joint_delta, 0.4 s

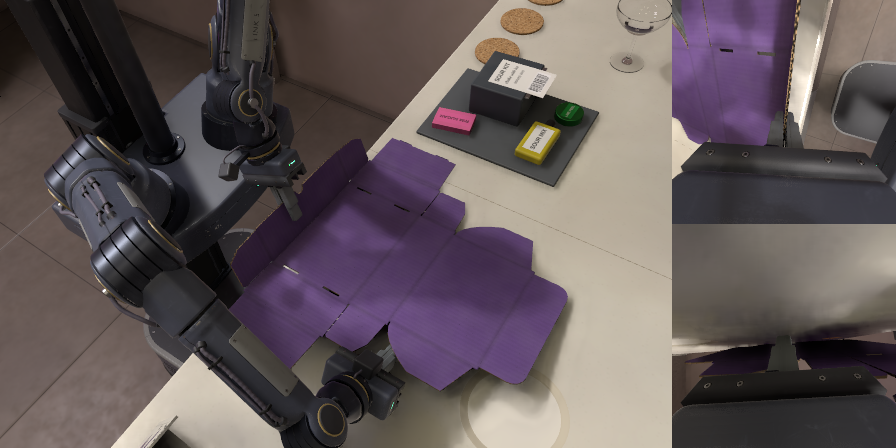R joints 13 64 -3 57 42 76 58, 614 -146 18, 0 86 -52, -100 0 0, 0. L joints -43 29 8 128 -63 33 14, 338 -27 76, 40 -12 -91, -92 -6 -39, 3. Torso joints 493. Base. Camera 862 -509 940, -40 46 -79, 82 56 -10

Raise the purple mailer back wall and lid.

R506519520493521505494500 L479540483493467502540497 B500500500
